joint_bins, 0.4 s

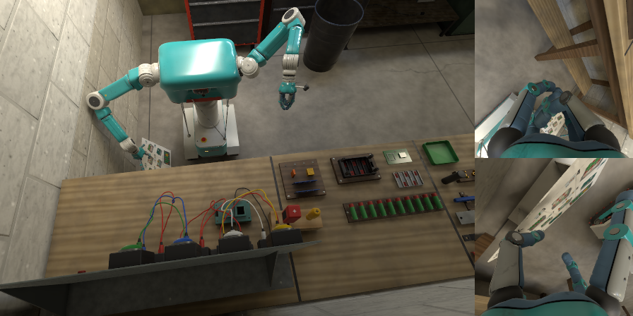R joints 23 78 -53 100 -107 45 116, 331 -451 341, -1 14 -99, -3 99 14, 43, tips 0 -28 123, 96 0 108, 0 28 123, -96 0 108. L joints 80 145 -48 137 -59 49 35, 386 418 858, 62 -8 -78, 77 23 59, 0, tips 0 -22 80, 6 0 122, 0 8 99, -6 0 122. Torso joints 132. Base. Camera 1091 79 1860, -41 6 -91, 12 99 1

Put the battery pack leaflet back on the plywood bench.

127 116 126 97 138 119 103 88 128 128 128 128 128 128 128 128 128 128 128 128 128 128 128 128 128 128 128 0 128 128 128 128 128 128 128 128 128 128 128 128 128 128 128 128
